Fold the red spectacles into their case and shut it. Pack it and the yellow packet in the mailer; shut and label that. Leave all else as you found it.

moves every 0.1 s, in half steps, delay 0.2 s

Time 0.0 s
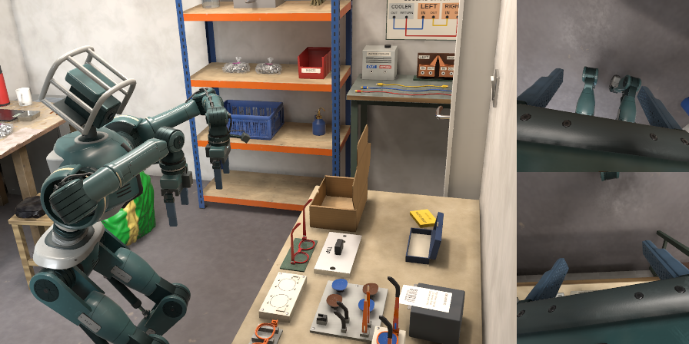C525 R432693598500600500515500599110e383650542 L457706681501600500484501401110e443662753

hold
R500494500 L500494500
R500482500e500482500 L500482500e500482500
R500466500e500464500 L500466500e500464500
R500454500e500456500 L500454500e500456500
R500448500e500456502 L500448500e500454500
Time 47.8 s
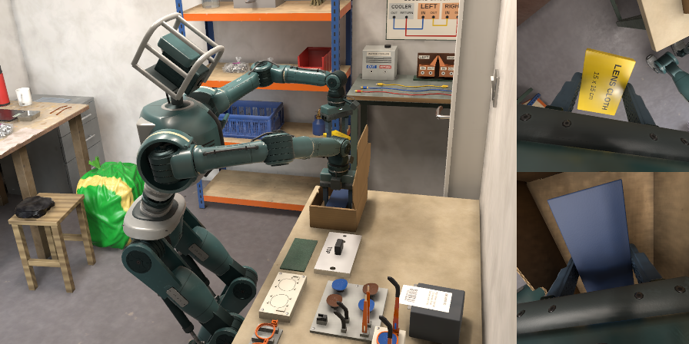C525 R549737672499600500595501467068e501658618 L560702750500600500412500452059e495649788

hold
R500502500502502500508
hold
hold
hold
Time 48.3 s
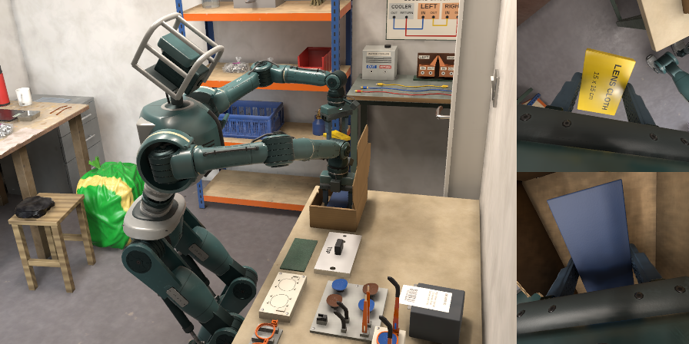C525 R549737672500600500594500467074e501658618 L560702750500600500412500452059e495649788

R500482500
R500452500
R500424500500498500497
R498404500e490442495
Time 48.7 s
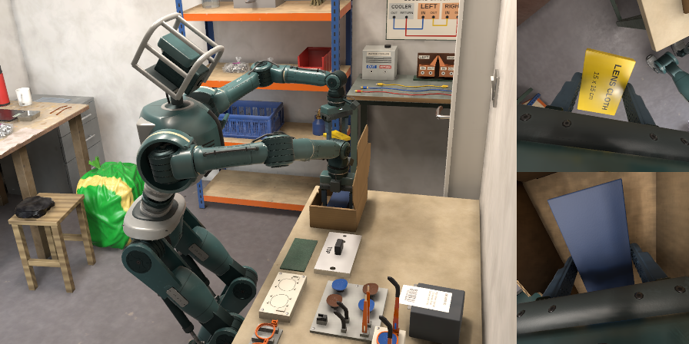C525 R549734672500600501594500467076e501655617 L560703750500600500412500452059e495649788

R498396500500500500497
R500394500
R500394500502500500500 L497502484500506500500
R500394500504500500500 L493506453500514500500
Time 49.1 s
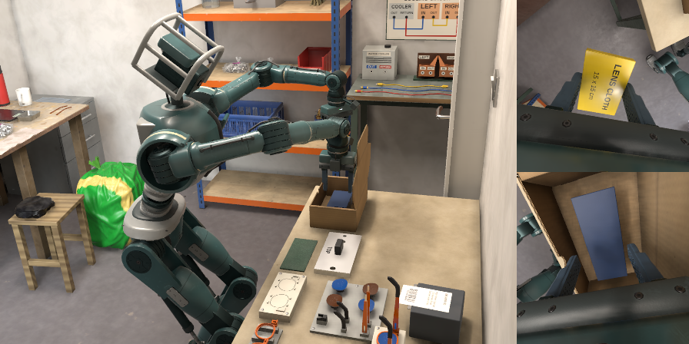C525 R549713672500600501594500467070e499643616 L560702750500600500412500452059e495649788

R500392500504500498500 L491508423500524500500
R498394498 L488510405500530500500
R493398484502500500500 L487512397500534500500e535490454
R484408465504500500500 L485514395500534500500e538490446
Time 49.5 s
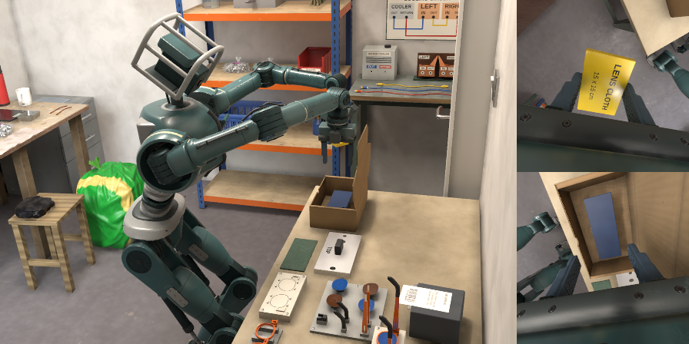C525 R549689672501600503594500467070e495633616 L558704738500600500407500464059e500649783

R474430440504500498500 L485512393500534500500e536496444
R463458419502500498500 L487512395498534500500e536500438
R460480407502500500500 L487512395498534500500e534500434
R458494401504500500500 L485512393500534500500e533502428
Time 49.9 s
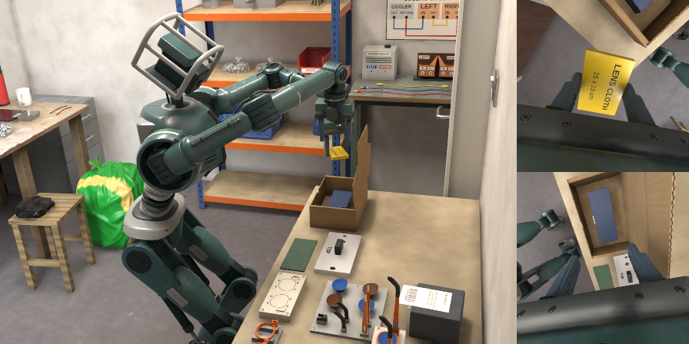C525 R545671662502600505594500467070e489625603 L555707714500600500401500490059e508648770

R470506402 L487510395500532500500e531506422
R490516403502500500500 L487512397500532500500e525506421
R525526421502500500500 L488512405498532500500e521506423
R565536452502500500500 L490510415498528500500e515506431
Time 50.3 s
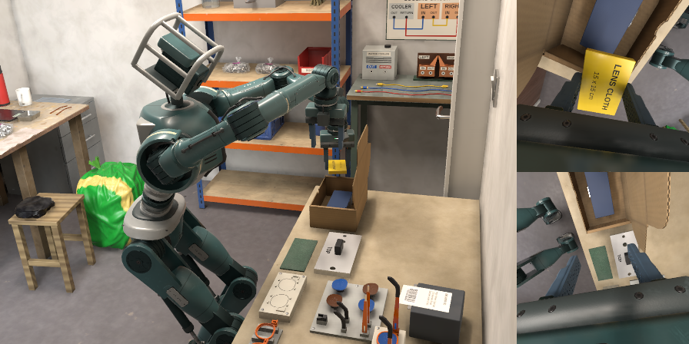C525 R538670640503600508594500467070e480626583 L552709691500600501401500516059e515648752

R583538481502500500500 L494508443500518500500
R576534497502500498500 L499504478
R554524500
R524510502 L500498500498500500500
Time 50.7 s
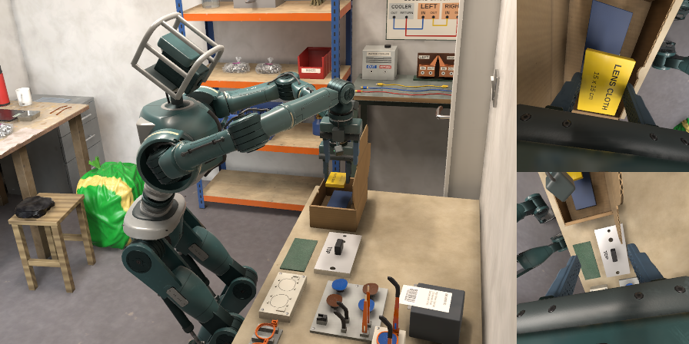C525 R552678631502599510594501467070e487633587 L551711675500600501406500533059e517649741

R506502502
hold
hold
hold
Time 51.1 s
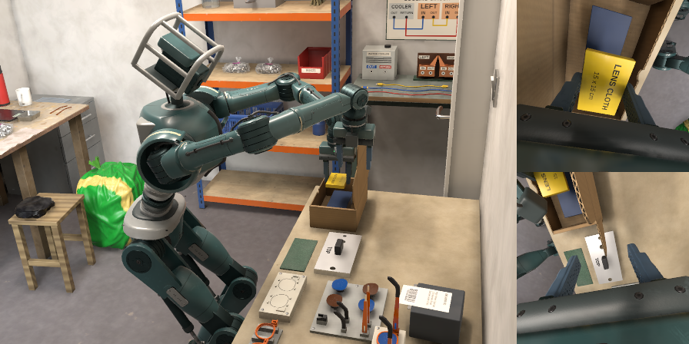C525 R556680631503599510594500467070e488634589 L551711675500600500406500533059e517650742

hold
L502500502
R500500502
hold
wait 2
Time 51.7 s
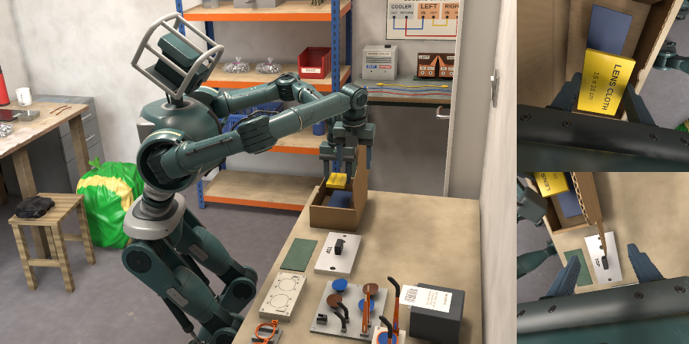C525 R556680631504599510594500467070e488634589 L551711675500600500406500533059e517650742

L498524498
L498548496
L498562498
L500564500
L500552500
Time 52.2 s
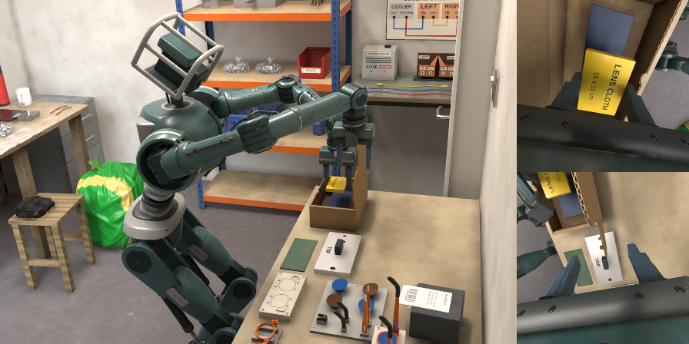C525 R556680631504599510594500467070e488634589 L551718675500600500406500533059e518654741

L500534500e503510492
L500516500e500500496
hold
hold
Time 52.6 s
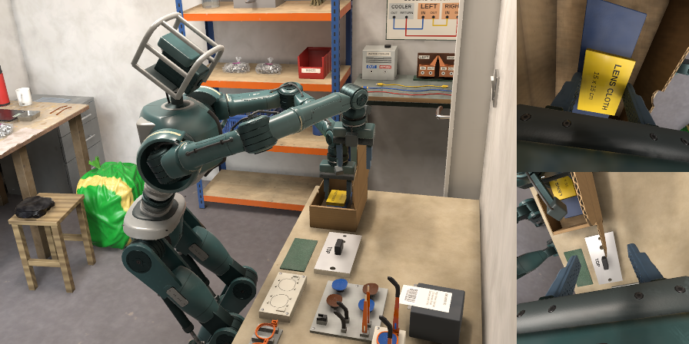C525 R556680631504599510594500467070e488634589 L551727675500600500406500533059e518657741

hold
L500500500500500500500
hold
hold
hold
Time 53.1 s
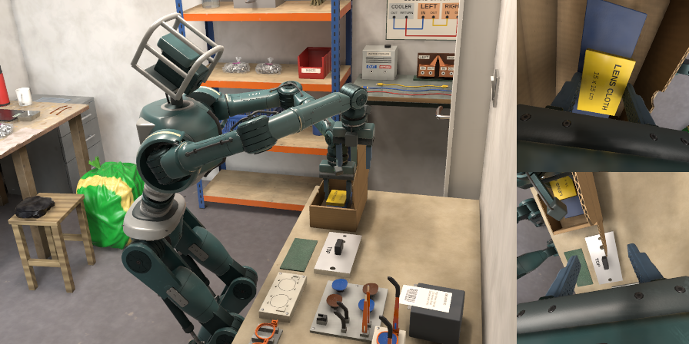C525 R556680631504599510594500467070e488634589 L551727675501600500406501533059e518657741

L500502500500500500510
hold
hold
hold
L502500500
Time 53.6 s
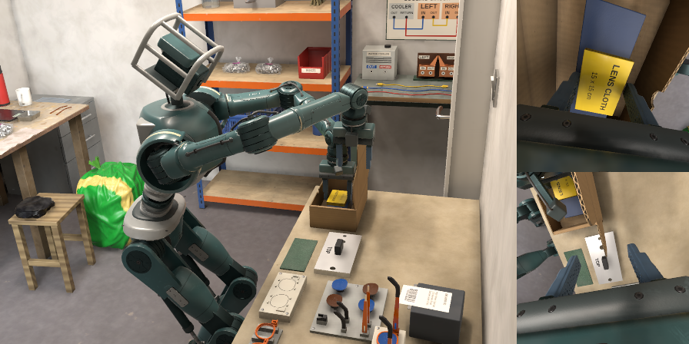C525 R556680631504599510594500467070e488634589 L551727674501600500406501533069e518657741

L502480500502502502500
L500454500
L500428498498500500500
L500408500496500502500e493458508
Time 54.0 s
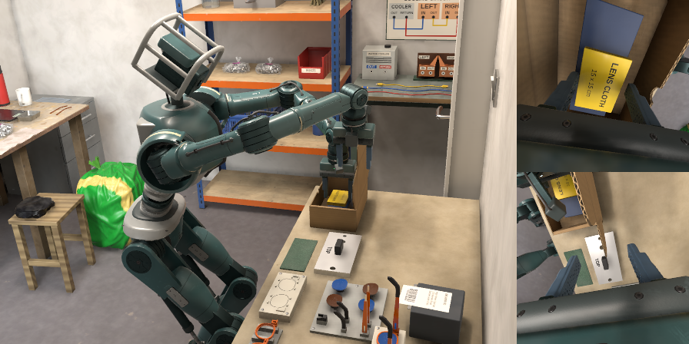C525 R556680631504599510594500467070e488634589 L551722675500600501406500534069e518655741

L500398500494500504500e489452511
L500396498492500503500e489454507
L500398496492500503500
L500398498492500503500
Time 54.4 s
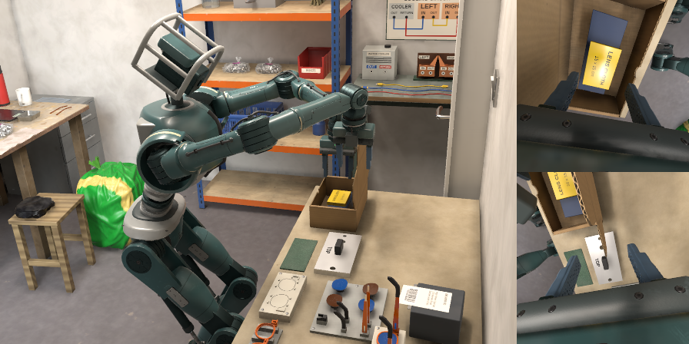C525 R556680631504599510594500467070e488634589 L551700674498600496406500534069e516645743

L504400506492500501500
L509402519492498501500e485462509
L515420543492500503500e486472523
L524440566492500503500e487486541
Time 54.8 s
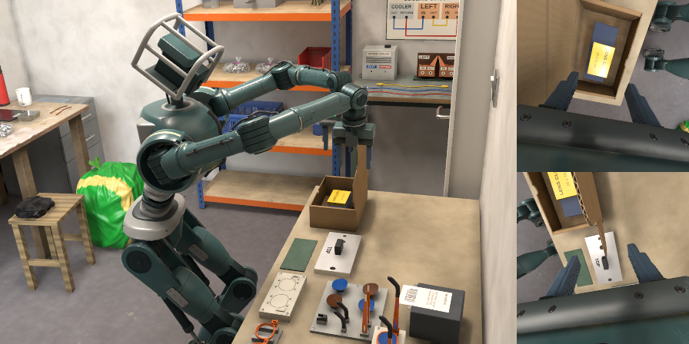C525 R556680631504599510594500467070e488634589 L551678676497599489406500533069e513637744

L533468582492500503500e491500550
L536488591492500503500e490510555
L545506585492500503500e495518542
L557516574492500503500e499522522
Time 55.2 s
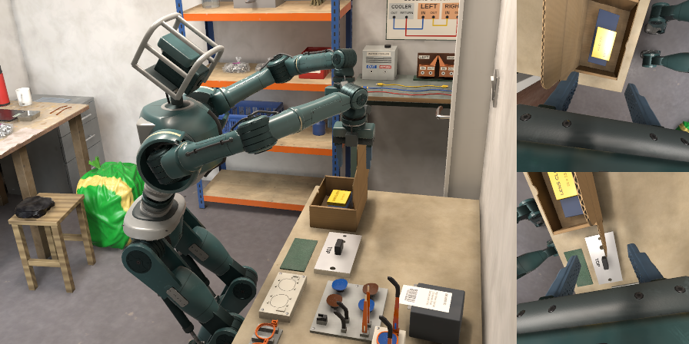C525 R556680631504599510594500467070e488634589 L558669693494598482406500533069e511637755

L571532545492500503500
L582544509492500501500
L575544485494500502500
L562538478496498502500
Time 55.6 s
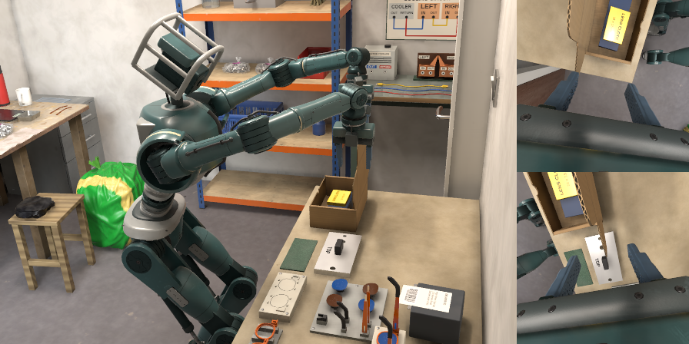C525 R556680631504599510594500467070e488634589 L573675704491596475406500533069e514642752

L537524482
L514510493500500498500
hold
hold
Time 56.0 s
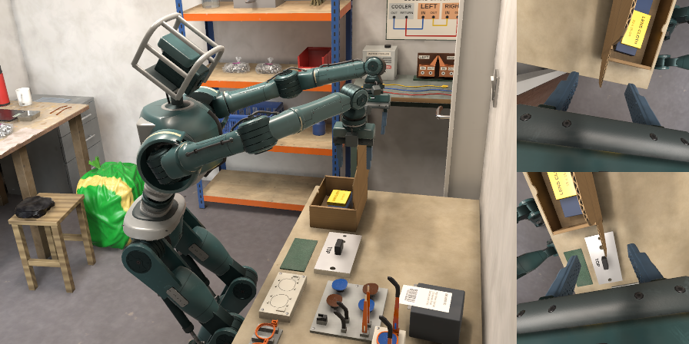C525 R556680631504599510594500467070e488634589 L581681701490596473406500533069e517646737

hold
hold
L498500498
hold
